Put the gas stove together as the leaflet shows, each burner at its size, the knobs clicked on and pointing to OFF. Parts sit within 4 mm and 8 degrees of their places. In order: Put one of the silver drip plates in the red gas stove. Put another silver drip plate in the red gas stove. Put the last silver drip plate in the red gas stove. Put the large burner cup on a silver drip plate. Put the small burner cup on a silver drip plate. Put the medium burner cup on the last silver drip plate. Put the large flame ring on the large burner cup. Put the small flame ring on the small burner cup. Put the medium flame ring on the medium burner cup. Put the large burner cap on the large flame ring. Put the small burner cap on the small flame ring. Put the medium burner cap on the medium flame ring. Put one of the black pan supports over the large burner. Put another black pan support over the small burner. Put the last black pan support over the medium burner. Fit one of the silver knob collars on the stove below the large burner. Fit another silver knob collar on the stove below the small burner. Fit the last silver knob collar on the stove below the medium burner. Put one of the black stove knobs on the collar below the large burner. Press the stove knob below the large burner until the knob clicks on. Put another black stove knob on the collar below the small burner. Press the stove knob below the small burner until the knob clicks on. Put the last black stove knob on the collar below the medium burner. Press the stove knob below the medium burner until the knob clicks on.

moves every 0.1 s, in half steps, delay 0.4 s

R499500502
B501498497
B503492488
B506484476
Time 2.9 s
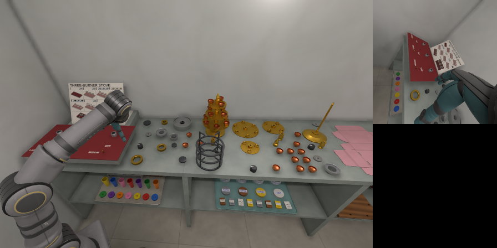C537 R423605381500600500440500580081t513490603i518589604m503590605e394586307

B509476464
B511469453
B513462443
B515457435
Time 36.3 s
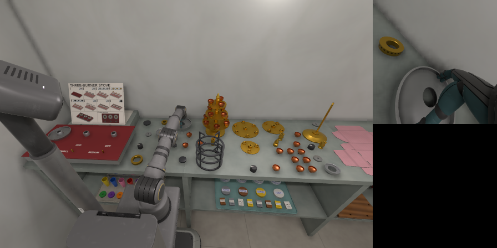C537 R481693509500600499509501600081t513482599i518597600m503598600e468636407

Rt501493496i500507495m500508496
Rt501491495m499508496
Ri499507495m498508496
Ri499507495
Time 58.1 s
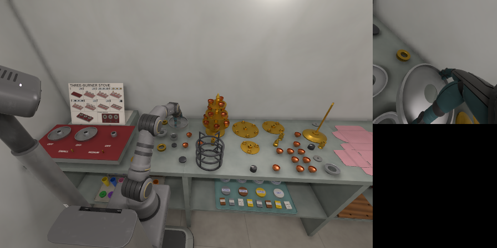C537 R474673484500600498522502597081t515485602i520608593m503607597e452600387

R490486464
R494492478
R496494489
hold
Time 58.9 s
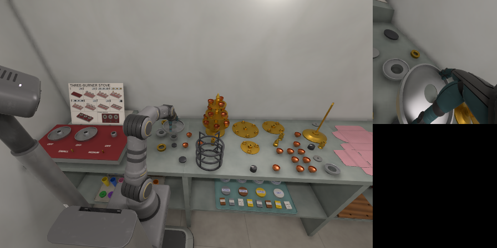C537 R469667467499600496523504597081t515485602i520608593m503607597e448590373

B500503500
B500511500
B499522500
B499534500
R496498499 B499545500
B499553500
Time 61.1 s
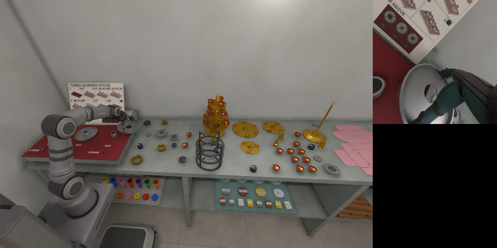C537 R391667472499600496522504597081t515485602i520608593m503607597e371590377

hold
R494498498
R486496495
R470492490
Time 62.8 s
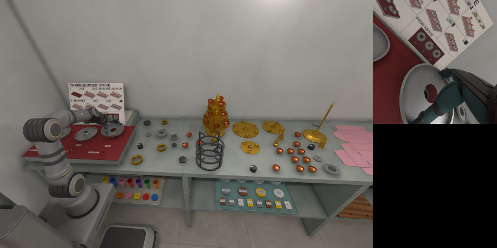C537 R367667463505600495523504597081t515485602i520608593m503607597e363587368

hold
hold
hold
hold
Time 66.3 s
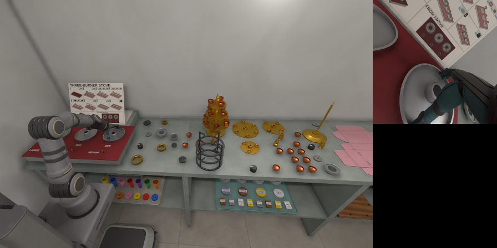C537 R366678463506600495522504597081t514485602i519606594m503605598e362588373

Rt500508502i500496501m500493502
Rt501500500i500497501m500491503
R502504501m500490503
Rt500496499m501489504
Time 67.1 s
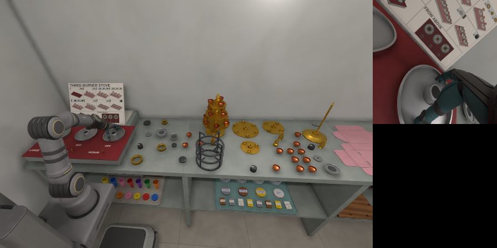C537 R366677464506600496522503597081t513490603i518590604m503595603e362588373

R504482501
R515470504
R532464507m499504499
R563472516500504500500m499506499
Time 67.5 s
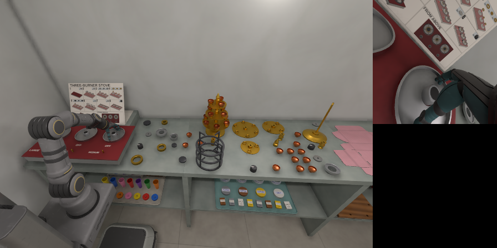C537 R366676464506600495522503597081t513489603i518589604m504587606e363588373

R590482524502508501500m499506499
R611494530503510502500m500504499
R620502532503512502500
R625510531503514502500
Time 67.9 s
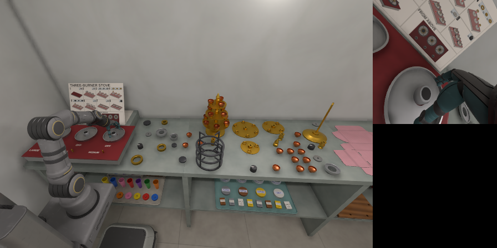C537 R370672465506600495523504597081t513489603i518589604m504585606e363588372

R625514531503514502500
R625518531503514502500
R622518531503514502500
R622520531503514502500
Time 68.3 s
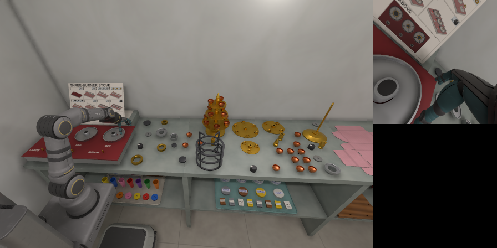C537 R389671470504600496529503596081t513489603i518589604m503590605e368589376

R622524531506514502500
R621528530506514502500
R615530528504512501500
R599534526504510501500
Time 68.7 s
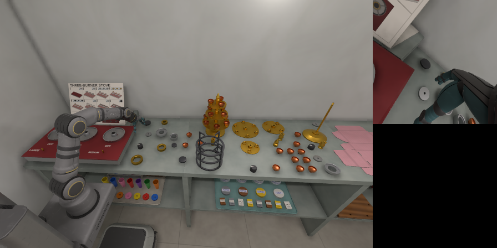C537 R411674476502600497537502593081t513489603i518589604m503590605e376595384

R583536521503506500500
R559534515
R535530510
R519522505
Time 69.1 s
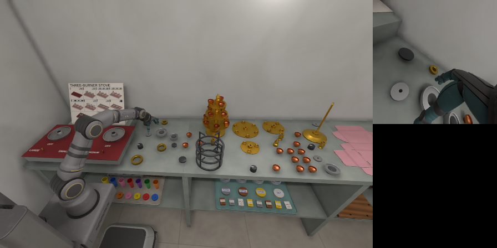C537 R432679482500600499544501590081t513489603i518589604m503590605e387604391

R506512502
R502506501
hold
hold
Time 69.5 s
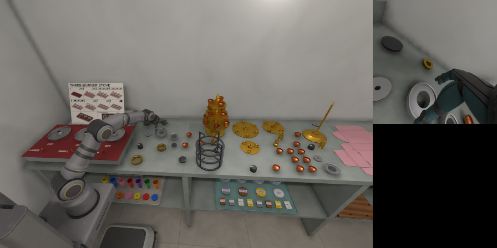C537 R443685484500600500546500589081t513489603i518589604m503590605e395613396

hold
hold
hold
hold
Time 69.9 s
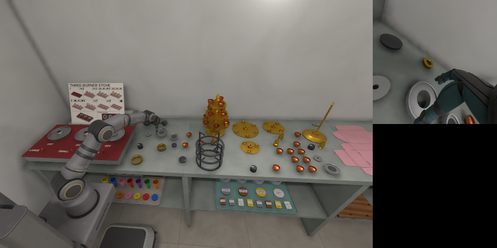C537 R443686485500600500546500589081t513489603i518589604m503590605e395614396

R498498499
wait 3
R499508502500502500500t500498499i500503499m500502499
R499518502t500496498i500505497m500504498
R500530500
R500534500i500503498
R500528500
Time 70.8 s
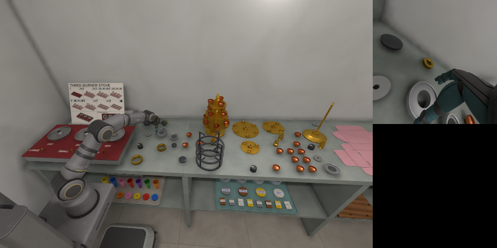C537 R443686484500600500546500589081t513489603i518589604m503590605e395613396

R500520500
R500510500
hold
hold
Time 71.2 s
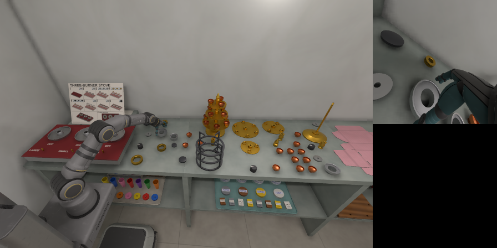C537 R443690484500600500547500588081t513485601i517591603m503594603e395615397

hold
Rt500506503i500494502m500494502
hold
Ri500494501
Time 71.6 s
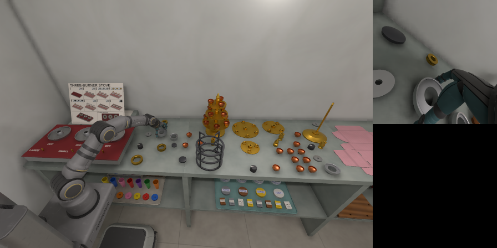C537 R443693485500600500547500588081t513485601i517591604m503594603e396616398

Rt500505502i500502500m500496501
Rt500499500m500495500
Rm500494500
Rm500495500
Rm500494500
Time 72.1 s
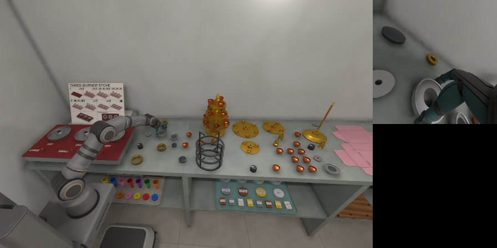C537 R443693485500600500547500588081t513489603i517584606m504589605e396616398

Rm500494500
Rt500505501i501500500m500499500
Rt500511503i500496501m500499500
Rt500516504i500493502m500497501
R500492500m500495500
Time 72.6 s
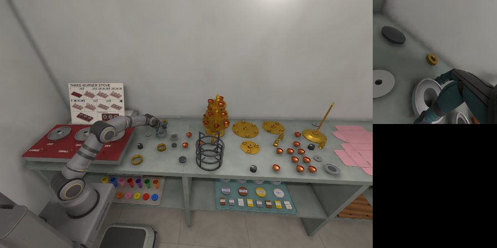C537 R443693485500600500547500588081t513488603i517585605m504582605e396616398

R500482500t500516503i500491501m500491500
R497462500t500515503
R491436498
R478422499499496502500t500511502i500495500m500495500
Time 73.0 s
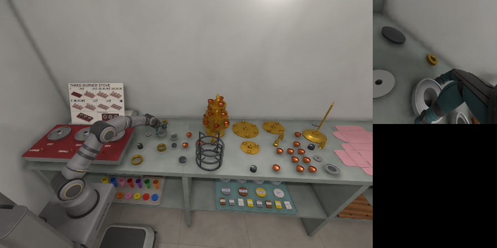C537 R443693485500600500547500588079t513491604i518583606m503583605e396616398

R464414498499494502500t500507500i500496499m500497500
R448420498500492500500t500491498i500507498
R458446498500494500500t500491497i500504498m500495500
Rt500492498i500500499m500495500
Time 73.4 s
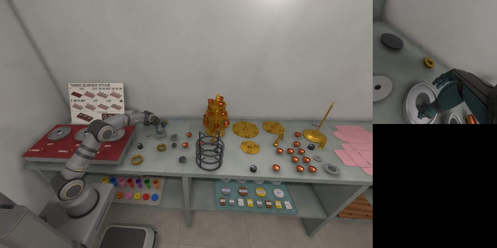C537 R442685484500600500547500588058t513504607i518575607m503574605e394613397

R496494499t500499499i500496500m500495500
R500500500t500503500i500495500m500495500
Rt500504500i500495500m500495500
R500500500t500504500m500495500
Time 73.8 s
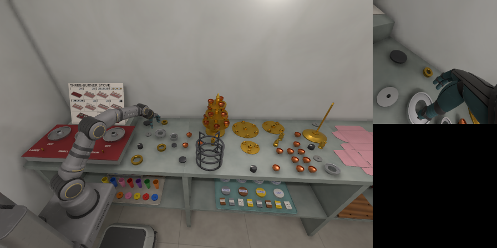C537 R434673484500600500543500590061t513500605i518577605m503571605e390606393

Rt500503500i500495500m500495500
Rt500504500i500495500m500495500
Ri500495500m500495500
Rt500504500i500495500m500495500
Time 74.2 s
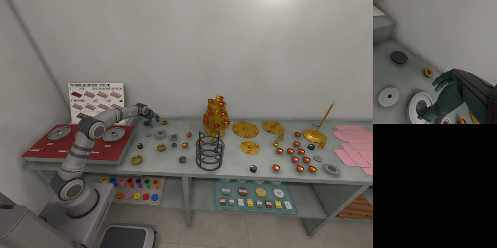C537 R434673484500600500543500590053t513503605i518571605m503565605e389606393

Rt500504500i500495500m500495500
Rt500504500i500495500m500495500
Rt500505500i500495500m500495500
Rt500505500i500495500m500495500
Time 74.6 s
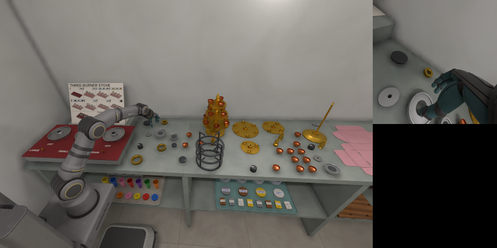C537 R434673484500600500543500590043t513506605i518566605m503559605e389606393

Rt500505500i500495500m500495500
Rt500506500i500495500m500495500
Rt500506500i500495500m500495500
Rt500506500i500495500m500495500
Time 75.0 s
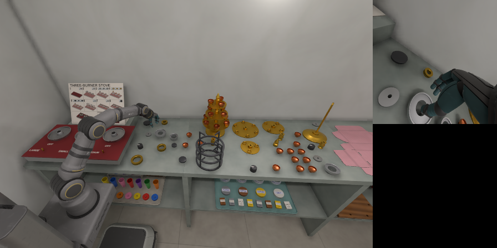C537 R434673484500600500543500590033t513511605i518560605m504553605e389606393

Rt500507500i500495500m500495500
Rt500507500i500495500m500495500
Rt500507500i500494500
Rt500507500i500494500
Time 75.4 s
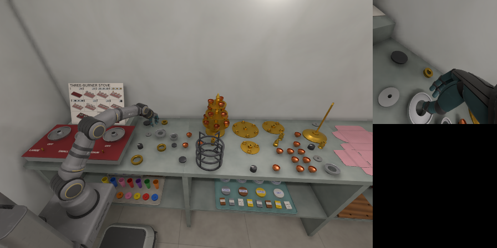C537 R434673484500600500543500590021t513517605i518554605m504547605e389606393

Rt500507500i500494500
Rt500507500i500495500
R503496500t500499500i500507500m500511500
R504488498t500491499i500514499m500516500
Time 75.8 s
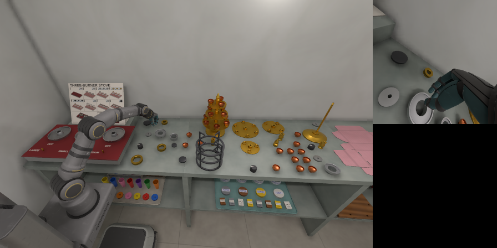C537 R434673484500600500543500590007t513525605i518548606m504542605e389606393

R512492497t500485500i500519500m500519500
R525510494500502500500t500482500i500520500m500520500
R533538493500504500500t500481500i500520500m500520500
R533560493500506500500t500480500i500519500m500520500
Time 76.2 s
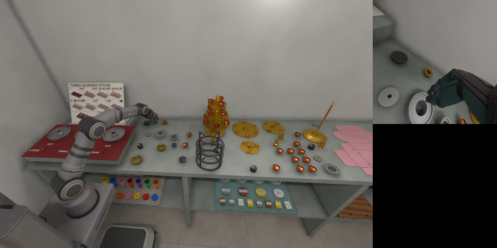C537 R434672484500600500543500590003t513530605i518546606m503546605e389606393

R525566494500506500500t500480499i500519499m500519499
R515556497t500481498i500518498m500518499
R507540498t500484496i500515496m500516498
R503524500
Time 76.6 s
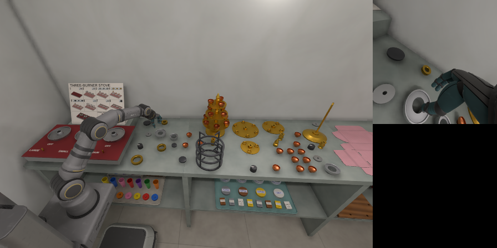C537 R439677483500600500545500589053t513507605i518573606m503573606e392608393

R500510500m500505498
hold
hold
R500500500
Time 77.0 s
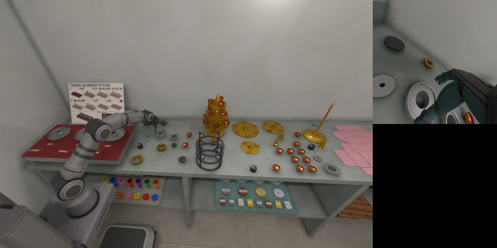C537 R441685482500600500546500589081t513488603i518591603m503591604e394611395

hold
hold
R500508500
R499518502500502500500
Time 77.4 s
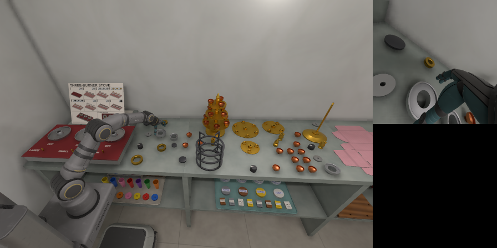C537 R441686482500600500546500589081t513485601i518594602m503594603e394611395

R499530502
R499536502
R500530500
R500520500
R500510500
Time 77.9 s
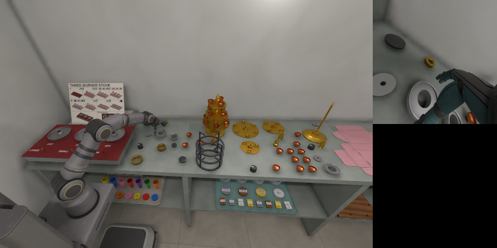C537 R441687482500600500546500589081t513485601i518594602m503594603e394612395

hold
hold
hold
Rt500506503i500493503m500495503
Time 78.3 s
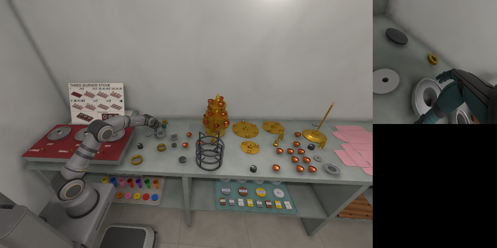C537 R441692483500600500547500588081t513485601i518594602m503594603e395614397

hold
Rt500506503m500495502
Rt500504501i500496501m500494500
Rt500503501i500496501m500495500
Rt500499500i500494500m500495500
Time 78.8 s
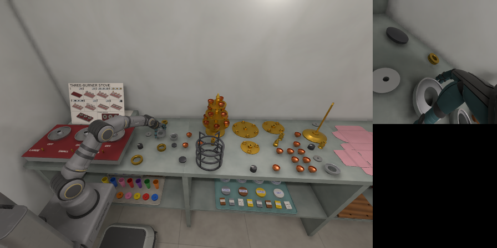C537 R441693483500600500547500588081t513487602i518591603m503592604e395614397

Ri500494500m500494500
Rt500501500i500499500m500499500
Rt500509502i500499501
Rt500515504i500497502m500499501
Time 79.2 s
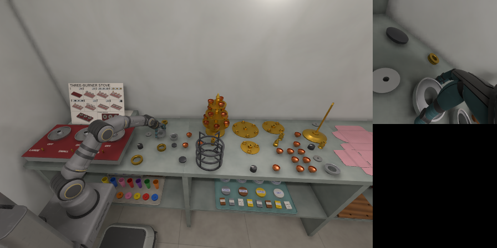C537 R441693482500600500547500588081t513491604i518585605m503586605e395614397

Rt500516504i500491502m500496501
Rt500513503i500489502
R500494500t500514502i499487501m500493500
R500484500i499489501
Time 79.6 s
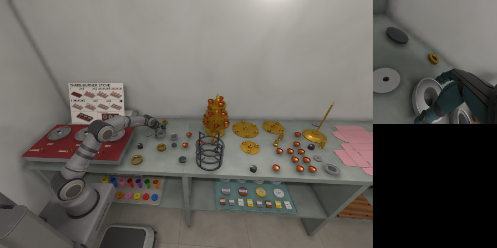C537 R441693482500600500547500588080t513492604i518584605m503585605e395614397

R497462500t501515503
R491438498501498498500
R480422497500496500500t501512501i500493500m500496500
R464416498500494500500t500507500i500497500m500497500
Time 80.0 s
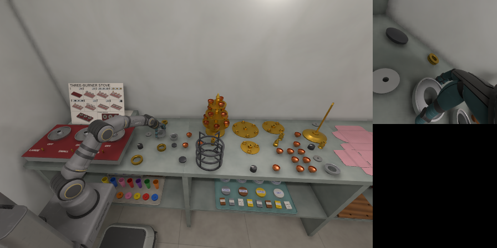C537 R441692483500600500547500588077t512493604i518582606m503584606e395614397

R450420499500492500500t499489498i500506499m500498500
R458446498t499491498i500501499m500495500
Ri500501499m500495500
hold
